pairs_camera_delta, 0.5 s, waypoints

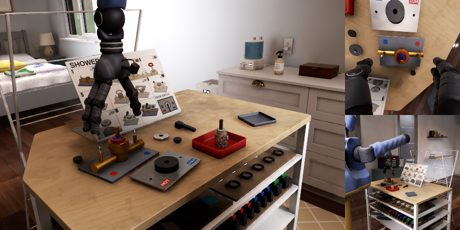R -160 5 836, 0 96 29, -58 24 -78, 152, tips 0 -89 178, 15 89 178, -15 89 178. Camera 420, -4 -94 -33

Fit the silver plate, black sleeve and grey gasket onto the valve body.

position x=+9 y=-4 z=-5 grip=-16 thumb thumb_x=+0 thumb_y=+9 thumb_z=-1 index index_x=+0 index_y=-11 index_z=+0 middle middle_x=+0 middle_y=-11 middle_z=-1
